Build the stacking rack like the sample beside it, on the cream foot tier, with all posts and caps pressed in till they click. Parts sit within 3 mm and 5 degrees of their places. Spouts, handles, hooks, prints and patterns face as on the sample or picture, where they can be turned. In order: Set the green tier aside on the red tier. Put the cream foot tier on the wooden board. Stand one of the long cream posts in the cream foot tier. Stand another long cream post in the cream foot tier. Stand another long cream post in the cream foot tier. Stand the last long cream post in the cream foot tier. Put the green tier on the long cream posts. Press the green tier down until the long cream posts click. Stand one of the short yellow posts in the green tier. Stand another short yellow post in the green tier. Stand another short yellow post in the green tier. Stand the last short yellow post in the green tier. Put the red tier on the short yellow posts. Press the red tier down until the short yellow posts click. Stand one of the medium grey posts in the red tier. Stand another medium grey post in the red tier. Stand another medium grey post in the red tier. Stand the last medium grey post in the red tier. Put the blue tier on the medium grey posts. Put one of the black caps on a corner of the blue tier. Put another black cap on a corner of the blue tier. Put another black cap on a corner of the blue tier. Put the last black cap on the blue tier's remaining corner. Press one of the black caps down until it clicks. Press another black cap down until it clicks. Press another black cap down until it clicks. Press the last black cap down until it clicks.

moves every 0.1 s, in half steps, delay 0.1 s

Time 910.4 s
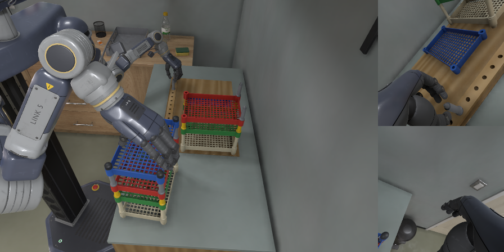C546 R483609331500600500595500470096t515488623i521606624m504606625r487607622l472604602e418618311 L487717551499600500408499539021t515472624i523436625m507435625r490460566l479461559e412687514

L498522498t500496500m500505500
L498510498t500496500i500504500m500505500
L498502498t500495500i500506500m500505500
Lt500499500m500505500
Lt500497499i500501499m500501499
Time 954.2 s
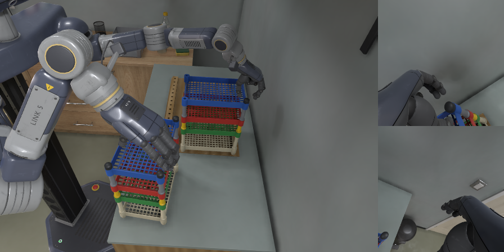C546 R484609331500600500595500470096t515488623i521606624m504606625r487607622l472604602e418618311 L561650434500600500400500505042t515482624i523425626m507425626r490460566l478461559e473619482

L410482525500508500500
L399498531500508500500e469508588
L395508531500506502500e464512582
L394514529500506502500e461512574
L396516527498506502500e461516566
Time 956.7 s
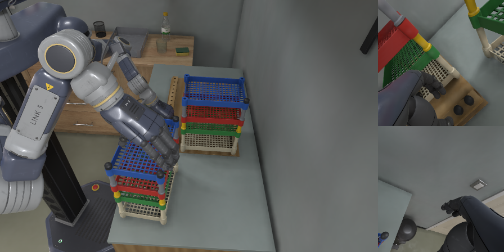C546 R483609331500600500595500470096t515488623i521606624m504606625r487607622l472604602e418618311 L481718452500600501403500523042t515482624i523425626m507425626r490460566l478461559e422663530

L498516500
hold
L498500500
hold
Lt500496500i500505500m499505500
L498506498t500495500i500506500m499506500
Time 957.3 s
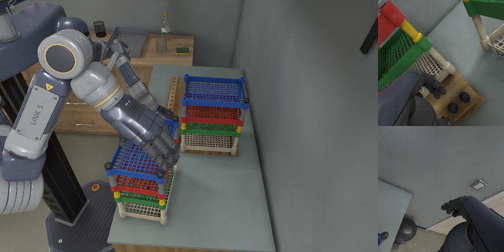C546 R483609331500600500595500470096t515488623i521606624m504606625r487607622l472604602e418618311 L482724452500600501403500523041t515482624i523425626m507425626r490460566l478461559e421665530

L496516496t500495500i500506500m500506500
L496526498t500496500i500506500m500506500
L498528500t500496500i500506500m500506500
L498526500t500496500i500506500m500506500
L500518500t500496500i500507500m500506500
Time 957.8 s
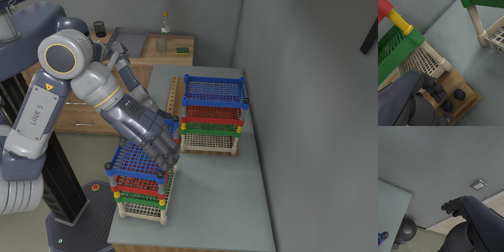C546 R483609331500600500595500470096t515488623i521606624m504606625r487607622l472604602e418618311 L481730452500600501403500523024t515475624i523435626m506435626r490460566l478461559e420668528

Lt500495500i500507500m500506500
L498502500t500495500i500507500m500506500
Lt500498500i500501499m500501499
Lt500496498i499504498m500503498r500500499
Lt501491497i499506497m500504497r500500497l501500498
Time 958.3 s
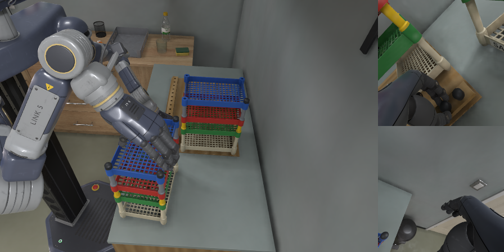C546 R483609331500600500595500470096t515488623i521606624m504606625r487607622l472604602e418618311 L482732452500600501403500523016t515471625i524440626m506440626r490460566l478461559e419669528

Lt501488497i499508498m500506498
Lm500506498r500500497l501499497
Lr500500497
Ll501499498
Lr500500497l500500498
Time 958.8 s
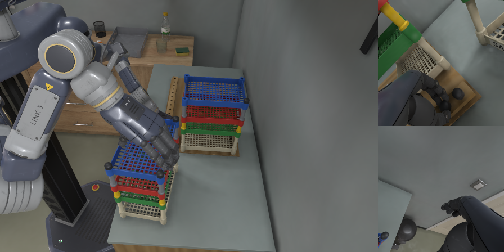C546 R483609331500600500595500470096t515488623i521606624m504606625r487607622l472604602e418618311 L482732452500600501403500523014t515470624i524441626m507441626r490460562l479460556e419669528

L496498500
L496486500r500499497l500500498
L496468500
L496438500t501490497r500499497l500499498
L498412500e524462516
L498398500e532452515
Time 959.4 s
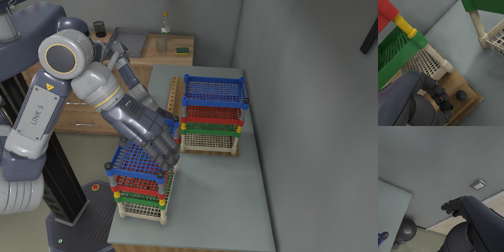C546 R484609331500600500595500470096t515488623i521606624m504606625r487607622l472604602e418618311 L481727452500600500403500523014t515470624i524441626m507441626r490459558l479460553e420666529

L500392498t501489497r500499499l500499499e535450512
L500390498e535452508
L498390500e533448509
L498390500e535446504
L498390500e534440502
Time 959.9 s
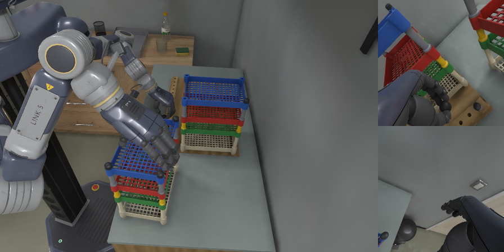C546 R484609331500600500595500470096t515488623i521606624m504606625r487607622l472604602e418618311 L481695452500600501403500523014t515470624i524441626m507441626r490458556l478458551e429652532

L500392504e528438503
L507392509e522440502
L518398520498498500500e510444501
L532406533
L549424549500496500500
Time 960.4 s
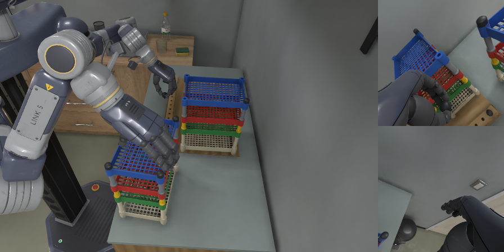C546 R483609331500600500595500470096t515488623i521606624m504606625r487607622l472604602e418618311 L484666455500600500403500522014t515470624i524441626m507441626r490458556l478458551e435636533

L566442557500494500500
L580456554500494500500
L591466543500494500500e523482490
L599472528500494498500e538478478
L602474518500492498500t502489497r499499499e551478467
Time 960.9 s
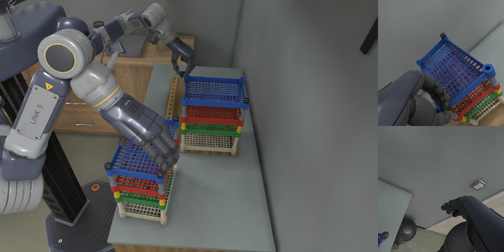C546 R483609331500600500595500470096t515488623i521606624m504606625r487607622l472604602e418618311 L503650468500600500402500518014t515470624i524441626m507441626r490458556l478458551e436630533

L604478509502492498500e556476460
L605480503502494498500e558474454
L605480501500494498500
L605482501500492498500
L605484503502492498500
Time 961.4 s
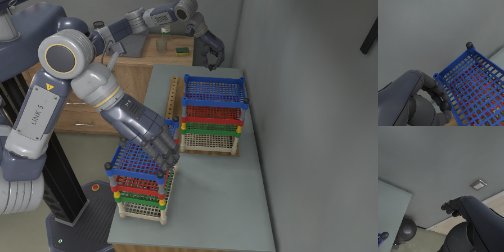C546 R484609331500600500595500470096t515488623i521606624m504606625r487607622l472604602e418618311 L533644472499600499401500512014t516471624i524441626m507441625r489457556l478458551e451624522

L605488501502492498500e556478424
L599502500500494498500e552484420
L585516501502496496500e546494425
L554528500e527506451
L522528500
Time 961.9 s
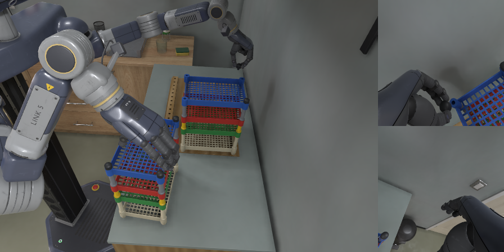C546 R484609331500600500595500470096t515488623i521606624m504606625r487607622l472604602e418618311 L560643473499600499400499506014t516471624i524441626m507441625r489457556l478458551e466619502

L504518502500498498500
hold
hold
hold
hold
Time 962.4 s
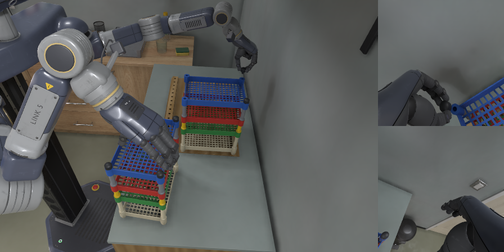C546 R483609331500600500595500470096t515488623i521606624m504606625r487607622l472604602e418618311 L564647473500600500400500505014t516471624i524441626m507441625r489457556l478458551e467621500

hold
L496498498
hold
hold
L496498498
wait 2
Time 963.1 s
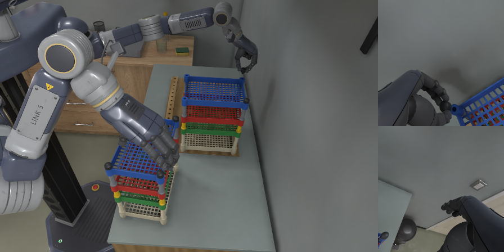C546 R483609331500600500595500470096t515488623i521606624m504606625r487607622l472604602e418618311 L564647473500600500400500505014t516471624i524441626m507441625r489457556l478458551e467621500

L498510500
L500524502
L500530502
L500530500
L498524500
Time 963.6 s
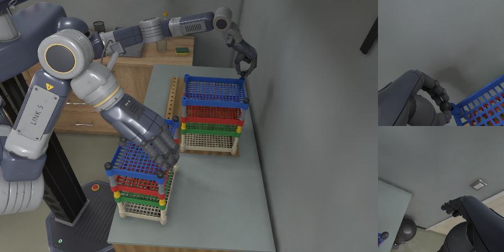C546 R483609331500600500595500470096t515488623i521606624m504606625r487607622l472604602e418618311 L564653473500600500400500505014t516471624i524441626m507441625r489457556l478458551e467623501

L496518500
L496510500
L496502498
hold
hold
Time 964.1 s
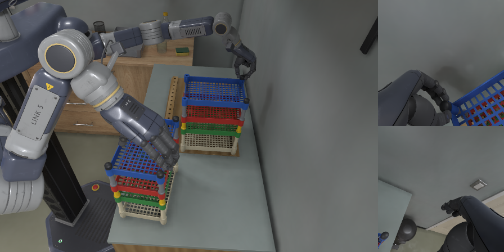C546 R483609331500600500595500470096t515488623i521606624m504606625r487607622l472604602e418618311 L564656473500600500400501505014t516471624i524441626m507441625r489457556l478458551e467626502

Lt501491498i499505498m499503499
Lt500497499i499502499m500501499
Lt500501500i500499500m500499500
Lt500502500i500498500m500498500
Lt500503500i500497500m500497500
Lt500504500i500496500m500496500
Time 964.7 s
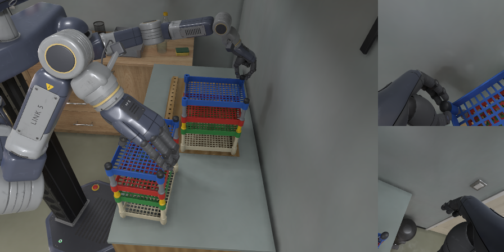C546 R483609331500600500595500470096t515488623i521606624m504606625r487607622l472604602e418618311 L564656473500600500400500505018t516473624i524439626m506439626r489457556l478458551e467626502

Lt500511500i500486500m500487500r500502504l501502503
Lt500509500i500486500m500487500r500501504l500501503
Lt500505500r500502507l501502505
Li499497500
Lr500500504l500500502
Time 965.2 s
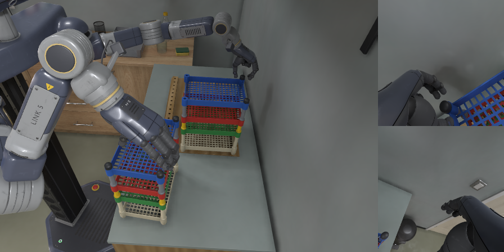C546 R483609331500600500595500470096t515488623i521606624m504606625r487607622l472604602e418618311 L564656473500600500400500505043t515482624i524424626m507425626r490459561l478460556e467626502

Lr500500502l500500502
Lr500500502
Li500500499r500500502
Ll501500501
Ll501500501
hold
L498492500
L498486500
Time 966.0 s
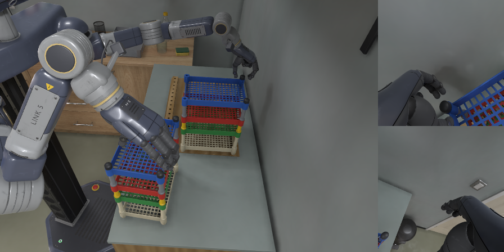C546 R483609331500600500595500470096t515488623i521606624m504606625r487607622l472604602e418618311 L564656473500600500400500505042t516482624i524425625m507425626r490459566l479461559e467626502

L496478498
L494470499
L482454500
L464444500e488468517
L434450499e473478545
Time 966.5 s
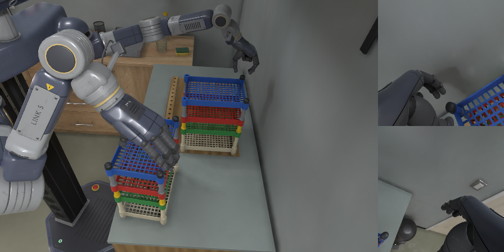C546 R484609331500600500595500470096t515488623i521606624m504606625r487607622l472604602e418618311 L562648473501600500400501505042t516482624i524425625m507425626r490459566l479461559e467623501

L405466498500498500500e460498562
L393482499500496500500e454504565
L391492499500496502500e450504561
L391496497500496502500e455504551
L391498495e453504547
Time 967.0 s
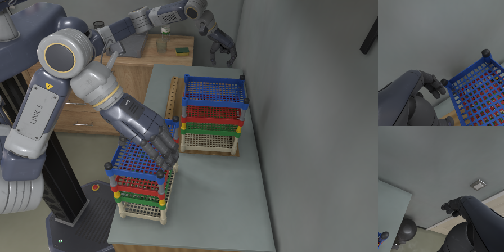C546 R483609331500600500595500470096t515488623i521606624m504606625r487607622l472604602e418618311 L536641472501600500400501503042t516482624i524425625m507425626r490459566l479461559e455620518

L391498495498498502500e454504541
L391496497498496502500e454502537
L391496497e455502533
L391498497500498502500e457502529
L391506497500496502500e455506529
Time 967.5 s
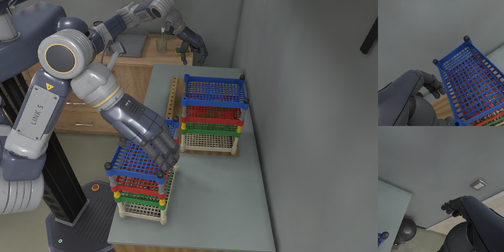C546 R483609331500600500595500470096t515488623i521606624m504606625r487607622l472604602e418618311 L507641471501600500400501500042t516482624i524425625m507425626r490459566l479461559e440621530

L395518497e455512527
L409542497498498502500
L427568497500498502500
L456590499500498502500
L478600500e471556509
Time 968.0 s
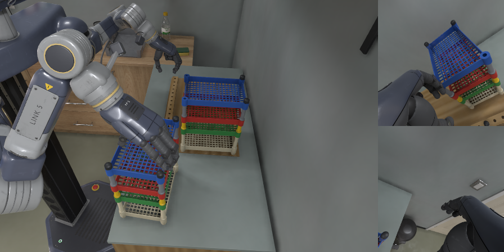C546 R483609331500600500595500470096t515488623i521606624m504606625r487607622l472604602e418618311 L485650470501600501400501497042t516482624i524425625m507425626r490459566l479461559e428628537

L490604499e471558507
L496602498e474562503
L498602500e476560497
L496604500e471560495
L496604500e467560493
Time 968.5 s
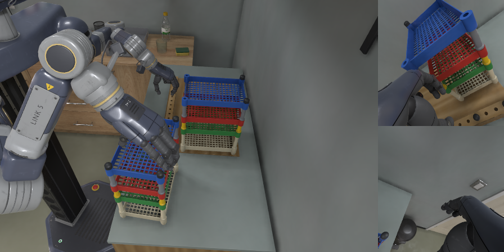C546 R483609331500600500595500470096t515488623i521606624m504606625r487607622l472604602e418618311 L482679470500600500400500497042t516482624i524425625m507425626r490459566l479461559e419644538

L498604500e469558489
L498604500e471550489
L498602500e474546487
L498596500e476542486
L496586500
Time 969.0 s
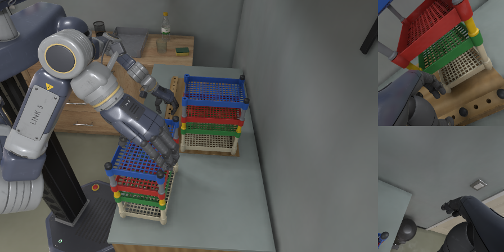C546 R483609331500600500595500470096t515488623i521606624m504606625r487607622l472604602e418618311 L482711470500600500400500497042t516482624i524425625m507425626r490459566l479461559e411659535

L496562500
L498538500
L498516502
L498504500
hold
